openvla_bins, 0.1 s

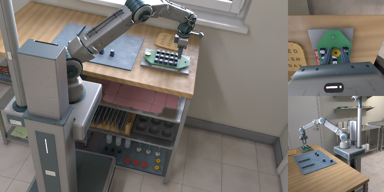R 195 -227 1669, -12 75 65, -12 63 -76, 29. Base. Camera 971, 11 -75 -65

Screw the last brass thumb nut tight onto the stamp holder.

136 129 129 131 120 120 0 128 128 128
